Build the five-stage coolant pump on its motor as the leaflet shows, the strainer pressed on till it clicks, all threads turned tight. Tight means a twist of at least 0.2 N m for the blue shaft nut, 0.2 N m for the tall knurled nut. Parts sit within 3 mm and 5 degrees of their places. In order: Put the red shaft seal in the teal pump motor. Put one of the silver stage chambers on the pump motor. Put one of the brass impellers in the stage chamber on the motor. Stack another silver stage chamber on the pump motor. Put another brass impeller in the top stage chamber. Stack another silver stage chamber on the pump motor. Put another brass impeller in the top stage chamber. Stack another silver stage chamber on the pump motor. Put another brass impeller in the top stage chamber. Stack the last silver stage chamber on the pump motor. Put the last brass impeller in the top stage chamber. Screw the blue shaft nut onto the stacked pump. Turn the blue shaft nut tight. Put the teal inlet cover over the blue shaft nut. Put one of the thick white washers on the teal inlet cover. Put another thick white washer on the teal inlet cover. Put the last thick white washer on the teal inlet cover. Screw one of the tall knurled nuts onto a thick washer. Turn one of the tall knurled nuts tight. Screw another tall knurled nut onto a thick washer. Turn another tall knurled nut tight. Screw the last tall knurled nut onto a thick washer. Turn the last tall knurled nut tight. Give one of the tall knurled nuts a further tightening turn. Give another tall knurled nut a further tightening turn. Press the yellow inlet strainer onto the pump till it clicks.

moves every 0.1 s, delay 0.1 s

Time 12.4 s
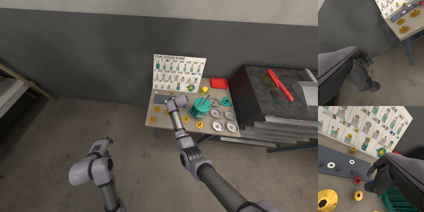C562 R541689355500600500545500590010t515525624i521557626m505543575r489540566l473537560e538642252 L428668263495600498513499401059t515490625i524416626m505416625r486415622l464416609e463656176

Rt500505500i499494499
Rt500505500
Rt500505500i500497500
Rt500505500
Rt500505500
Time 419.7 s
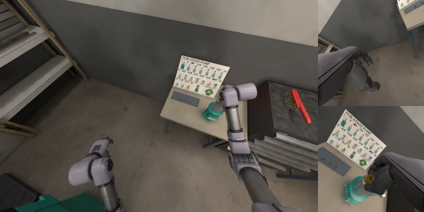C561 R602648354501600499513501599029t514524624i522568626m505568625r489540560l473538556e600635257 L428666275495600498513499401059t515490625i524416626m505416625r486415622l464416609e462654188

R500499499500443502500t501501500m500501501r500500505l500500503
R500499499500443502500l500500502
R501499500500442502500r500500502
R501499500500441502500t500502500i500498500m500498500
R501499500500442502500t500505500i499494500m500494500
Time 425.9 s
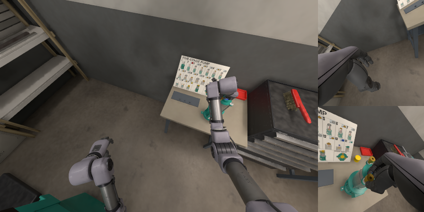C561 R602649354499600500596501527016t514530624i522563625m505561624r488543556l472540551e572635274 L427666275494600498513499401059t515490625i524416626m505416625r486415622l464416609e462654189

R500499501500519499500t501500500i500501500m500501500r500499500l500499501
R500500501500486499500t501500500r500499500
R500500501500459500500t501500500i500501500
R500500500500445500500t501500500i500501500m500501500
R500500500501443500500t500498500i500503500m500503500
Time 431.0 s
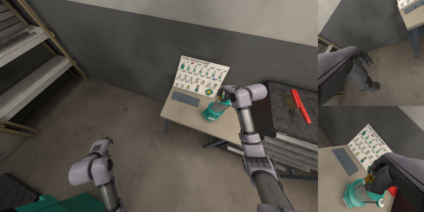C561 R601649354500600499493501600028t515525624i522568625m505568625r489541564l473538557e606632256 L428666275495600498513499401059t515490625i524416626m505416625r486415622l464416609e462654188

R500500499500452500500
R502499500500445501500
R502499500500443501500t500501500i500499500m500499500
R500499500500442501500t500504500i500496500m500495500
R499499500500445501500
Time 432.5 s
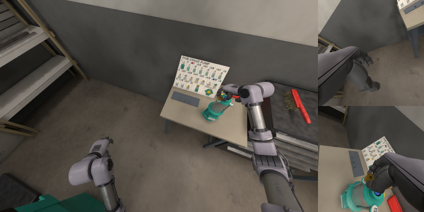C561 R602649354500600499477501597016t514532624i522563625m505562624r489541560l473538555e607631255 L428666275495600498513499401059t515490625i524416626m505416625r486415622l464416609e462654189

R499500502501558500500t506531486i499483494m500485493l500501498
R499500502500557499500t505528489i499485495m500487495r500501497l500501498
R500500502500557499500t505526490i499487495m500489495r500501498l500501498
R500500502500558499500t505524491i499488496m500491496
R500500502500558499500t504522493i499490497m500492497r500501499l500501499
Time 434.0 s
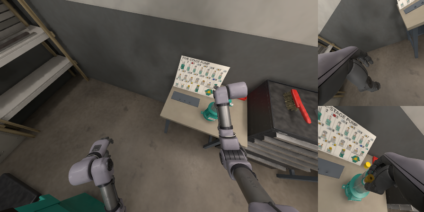C561 R601649355501600500543500590028t514524624i522568625m505566625r488541558l473538554e594638259 L427666276495600498513499401059t515490625i524416626m505416625r486415622l464416609e462654188

R501500499500443501500t501501500i500500501r500499506l500500504
R501499500500443501500l500500503
R501500499500444502500r500500503
R501499500500443502500t500501500
R502499500500444501500t500502500i500497499m500499500r500500501
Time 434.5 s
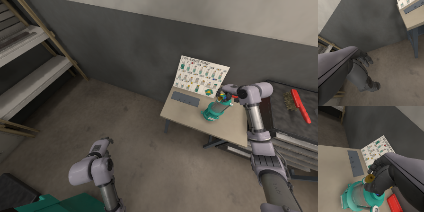C561 R601649354501600500443501582029t515524624i522569626m505568625r489540565l473538559e611624260 L428666276495600498513499401059t515490625i524416626m505416625r486415622l464416609e462654188

R501499500500442501500t500505500i499493499m500496500
R500499500499445501500i499494500
R499499500499463501500t500504500i500501500m500496500
R499499499499487500500t501500500i500499500m500501501
R501501499499519499500t501515496i499492498m500495498r500500499l500500499
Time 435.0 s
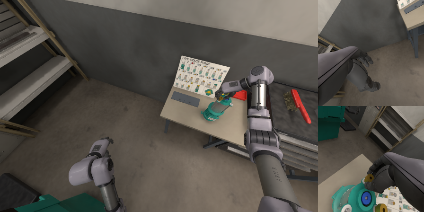C561 R602649354499600500401499515021t515528625i522565626m505564625r489540566l473538559e602614279 L427666276494600498513499401059t515490625i524416626m505416625r486415622l464416609e462654188

R501501500499543499500t503529489i499484495m500487494r500500497l500500497
R500501499500554500500t503530488i499484494m500487494
R499500500501557500500t504531486i498481493m500486494r500500497l500500498
R499500501501557500500t505534483i498480492m500484492r500500497l500500498
R499500501501557500500t506535482i498479492l500500498
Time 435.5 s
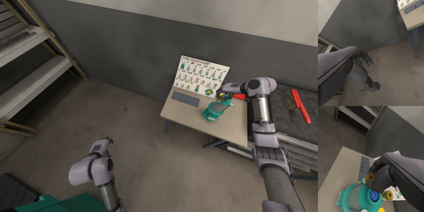C561 R602649354501600499441501581016t514532624i522563625m505563624r489540562l473538556e612625258 L428666275495600498513499401059t515490625i524416626m505416625r486415622l464416609e462654189

R499500502501557500500t505534484i498480492m500485493r500500497l500500498
R499500502501557500500t505532485i498481492l500501498
R500500502500557500500t505530486i499483493m500487494r500501497l500501498
R500500502500557500500t505528488i499484494m500488495l500501498
R501500502500557499500t505527489i499486495m500490496r500501498
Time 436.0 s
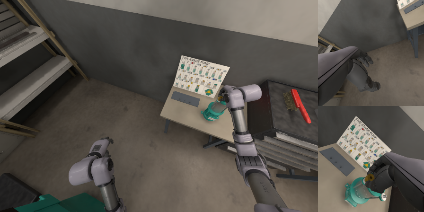C561 R601649354499600500538501592016t514531624i522563625m505562624r488541558l473538553e590638260 L427666275494600498513499401059t515490625i524416626m505416625r486415622l464416609e462654189

R501500501499558499500t505527489r500501499l500501499
R501500501499557499500t504527489m500491496r500501499
R501500501499554499500r500501499l500501499
R500499501499534498500
R500499501499513498500t505528489i499485495m500490496
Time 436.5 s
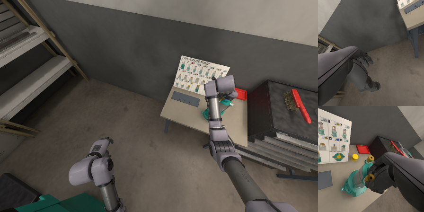C561 R601649355499600500598501520016t514531624i522563625m505563624r488542556l472540551e570633275 L427666276494600498513499401059t515490625i524416626m505416625r486415622l464416609e462654188

R501499500500503499500t506529488m500489495
hold
hold
R501500501500505500500t504522492i499488496m500492497
Rt501508498i500496499m500497499
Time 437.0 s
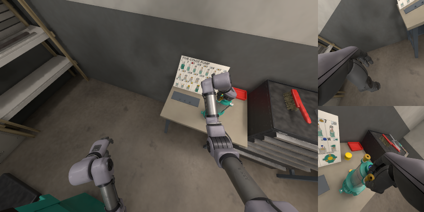C561 R601649355500600500599500514016t515531624i522563625m505562624r488542556l472540551e569633276 L427666275495600498513499401059t515490625i524416626m505416625r486415622l464416609e462654189

R501500501500483500500t500499500i500501500m500501500
R500500500500458500500
R500500500500445500500i500501500m500501500
R500500499500442500500t500500499i500502500m500501500
R501500499500442500500t499498500i500503500m500503500
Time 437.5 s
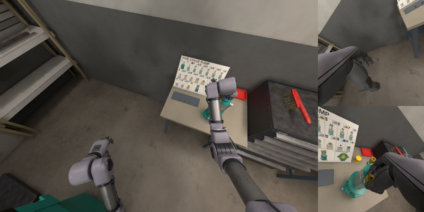C561 R601649355500600500577500564021t516528624i522564625m505564624r488542556l472540551e581639265 L427666275495600498513499401059t515490625i524416626m505416625r486415622l464416609e462654188

R501499499500441500500t499497500i500503500m500503500
R500499499500441501500t499498500
R499499499500440501500r500499502l500499502
R500499499500441501500i500501500r500499505l500499504
R501499499501441501500r500498506l501498505
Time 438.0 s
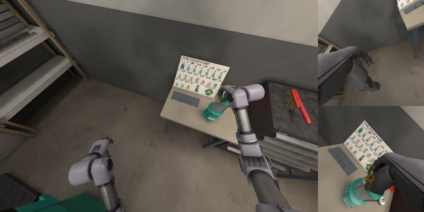C561 R601649354501600499482502598027t515526624i522568625m505567625r488542557l472539552e609629256 L427666275495600498513499401059t515490625i524416626m505416625r486415622l464416609e462654188

R501499500501443502500m500501500r500498506l500499505
R501499500500442502500t500500501i500499500m500500501r500499506l500499505
R500499500500442501500t500503501i500496500m500497501
R500499500500445501500t500504500m500496500
R499499500500463501500t500505500i500501500m500495500
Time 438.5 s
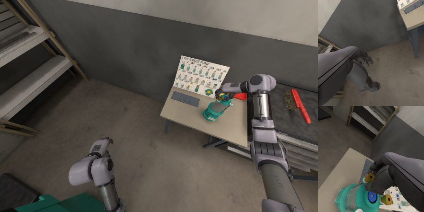C561 R602649354501600500406500535024t515527625i522566625m505566625r489540566l473538559e604616275 L427666276495600498513499401059t515490625i524416626m505416625r486415622l464416609e462654188

R499499500499486500500t500501500i500499500m500499500
R500500499499518499500t501511497i500495499m500496498r500500499l500500499
R500501499499543499500t503526490i499487496m500489494r500500497l500500497
R499501499500555500500t505538482i498481493m500482491
R498500500501556501500t506537482i498480492m500482491r500500497l500500497
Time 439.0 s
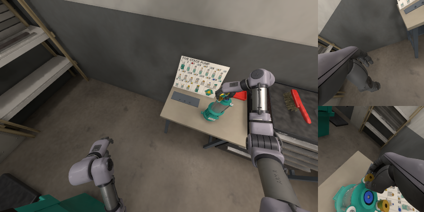C561 R602649354501600499413502550017t514532623i522564625m505564624r489540564l473538557e609621266 L428666275495600498513499401059t515490625i524416626m505416625r486415622l464416609e462654188

R498500500501558501500m500481491r500500497
R498500501501557501500r500500497l500500498
R498500501501557500500m500482492r500500497l500500498
R499500502501557500500t507535483i499482493m500483492r500501497l500501498
R499500502500556500500t507533485i499483494m500484493r500501497l500501498
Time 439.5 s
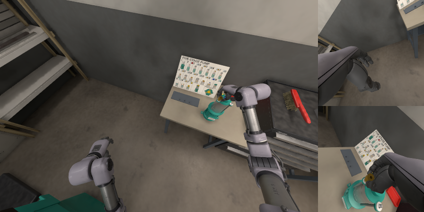C561 R601649354500600500498500600016t513532623i522563625m505563624r489540560l473538554e602634256 L428666275495600498513499401059t515490625i524416626m505416625r486415622l464416609e462654189

R500500502500557500500t506532486i499484495m500485494l500501498
R500500502500557499500t506530487i499485495m500486494r500501498
R500500502499557499500t506529488i499486495m500487494l500501499
R500500502499556499500t505526490i499488496m500489495r500501499l500501499
R500500502499554499500t504519493i499491497m500492496
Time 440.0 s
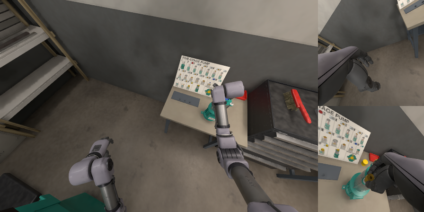C561 R602649354499600500585501553016t514531624i522563625m505562624r488542556l472539552e575637270 L427666275494600498513499401059t515490625i524416626m505416625r486415622l464416609e462654189

R500500502499539499500t501507498i500497499m500497499
R500499501499518499500t500501500i500501500m500500501r500499500l500499501
R500500501500486499500t501500500m500501500
R500500501500459500500i500501500
R500501499500445500500t501500499i500502500m500500499
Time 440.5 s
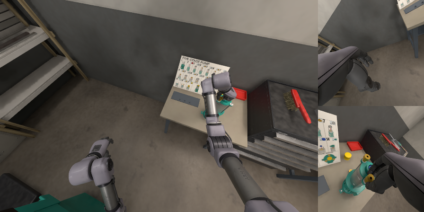C561 R601649355500600501596500529021t513528624i522564625m505564625r488541556l473539552e573636272 L427666276495600498513499401059t515490625i524416626m505416625r486415622l464416609e462654188

R500500499500443500500t500498499i500504500m500502499
R500500499500442500500t500496500i500504500m500505500r500500503l500499502
R500499499500441500500r500499505l500499504
R500499499500441500500t501498501m500502501r500500507l500499505
R500499499500442501500t501500501r500499506l500500505
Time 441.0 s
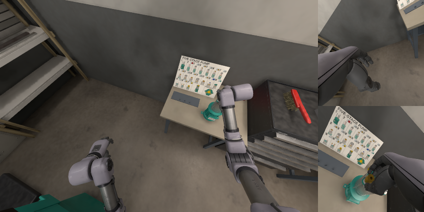C561 R601649354501600500523500597029t514524624i522568625m505569625r489541560l473538555e600635257 L428666275495600498513499401059t515490625i524416626m505416625r486415622l464416609e462654188

R500499499500442502500
R501500499500443502500t500501500r500500502
R501499500500442501500
R501499500500442501500t500503500m500498500r500500501
R501499501500441501500t500506500i500497501m500495500
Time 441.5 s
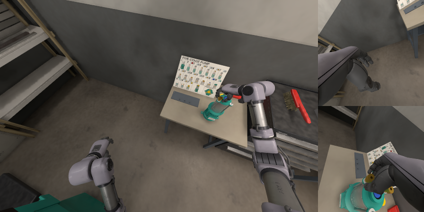C561 R601649354501600500428501569028t515525625i522568625m505568625r489540565l473538559e610622265 L428666275495600498513499401059t515490625i524416626m505416625r486415622l464416609e462654188

R501499500500445501500m500495500
R499498500499464501500t500505500i500496500m500495500
R498499499499488500500t500501500i500498500m500499500
R500500499499519500500t501516495i499492498m500494497r500500499l500500499
R500501499499543500500t503530488i499486495m500488494r500500497l500500497
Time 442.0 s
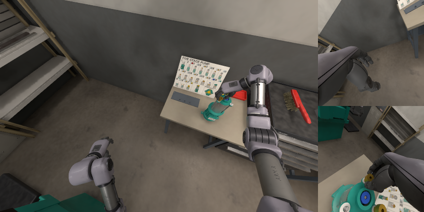C561 R602649354500600500401500517020t515529625i522565626m505563625r489540566l473538559e603616276 L428666276495600498513499401059t515490625i524416626m505416625r486415622l464416609e462654188

R499501499500554500500t505534485i499484494m500486493
R498500500500557500500t505530487r500500497l500500498
R498500500501557501500t506530487i499483494m500486494r500500497l500500498
R498500501501556501500l500500498
R498500501501557501500t506528489i499485495m500487495r500500497l500500498
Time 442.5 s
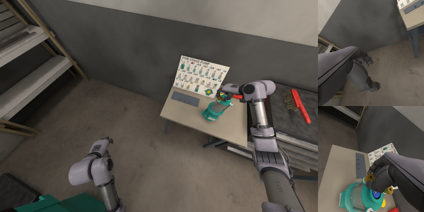C561 R602649354501600499449501586016t514532624i522564625m505562624r489540561l473538556e611625258 L428666276495600498513499401059t515490625i524416626m505416625r486415622l464416609e462654189

R498500502501558500500t505526490i499486496m500488496l500501498
R499500502500557500500t505524491i499487496m500490496r500501497l500501498
R499500502500558500500t504521493i499489497m500492497l500501498
R499500502500558499500t504518494i499491497m500494497r500501498
R499500502500557499500t503516495i499493498m500495498r500501499l500501499
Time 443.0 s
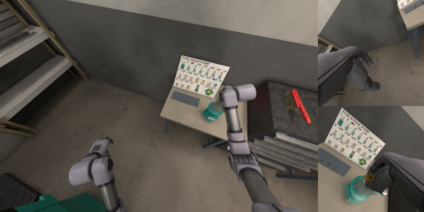C561 R602649354499600500556501583017t514531624i522563625m505561625r488541557l473539552e584639263 L427666275494600498513499401059t515490625i524416626m505416625r486415622l464416609e462654189

R500500502499558499500t503515495m500496498r500501499
R500500502499553499500t503517495i499492498m500495498r500502499l500501499
R500499502500534499500t504522493i499491497m500493497
R500499501500514499500t505525491i499489496m500491496
R500499501500503499500
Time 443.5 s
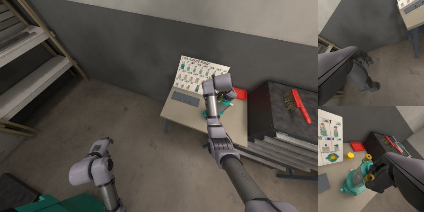C561 R602649354499600500598501518017t514530624i522563625m505562625r488543556l472540551e570634275 L427666276494600498513499401059t515490625i524416626m505416625r486415622l464416609e462654188

hold
Rt505526490i499488496
R500499502500501500500t504520493i499490497m500493497
R501499502500505500500t501507498i500497499m500497499
Rt500499500i500501500m500501500
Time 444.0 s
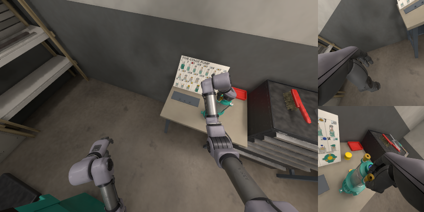C561 R601649354500600500599500514017t514531624i522563625m505562625r488543555l472540551e569633276 L427666275495600498513499401059t515490625i524416626m505416625r486415622l464416609e462654189

R500500502500483500500
R500500501500458500500t501500500i500501500m500501500
R500500499500445500500t501500500i500501500
R500500499500442500500t500498500i500503500m500503500
R500499500501441500500t500497500i500504500m500504500
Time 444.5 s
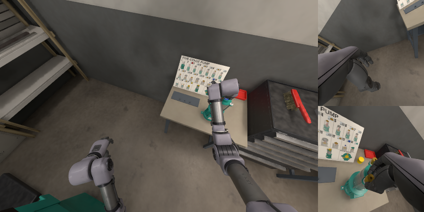C561 R601649355500600499576500565022t515528625i522565625m505564625r488543555l472540551e577638268 L427666275495600498513499401059t515490625i524416626m505416625r486415622l464416609e462654189

R500499500501441501500t500501500i500498500m500499500r501497511l501497509
R500500499500442501500i500496500m500496500
R500500499500445501500i500495500
R500499499500463502500t501508498m500498499r500500502
R500499500500488502500t502524492i499491497m500492496r500500498l500501498
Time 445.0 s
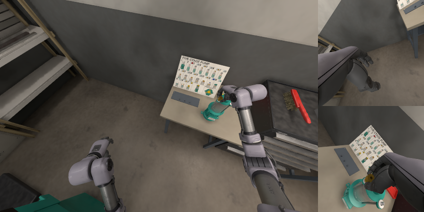C561 R601649354501600500480501598020t515528624i522564626m505563625r489540566l473537559e608631255 L428666276495600498513499401059t515490625i524416626m505416625r486415622l464416609e462654188

R499500501500519501500t504536484i499483493m500485492r500500497l500500497
R499500501500543500500t505539481i498480491m500483491r500500497
R500499502501555500500i498480492m500482492r500500497l500500498
R500499502501558500500r500500497l500500498
R501499502500559500500t508537482m500483492r500500497l500500498
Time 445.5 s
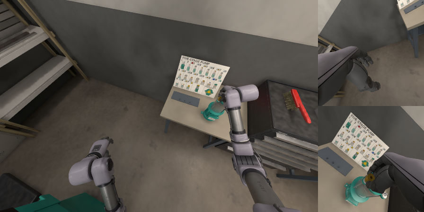C561 R601650354499600500546500589016t513531624i522563625m505562624r489540561l473538556e590639260 L427666275494600498513499401059t515490625i524416626m505416625r486415622l464416609e462654189

R501499502499559499500t508535484i499482493m500484493r500500497l500500498
R501499502499558499500t507532486i499484494m500487494r500501497l500501498
R500499501500554499500t506529488i499486495m500489495r500501497l500501498
R500499501500535498500t505526490i499488496m500490496l500501498
R500499501500514499500t505524491i499489496m500491496r500501499
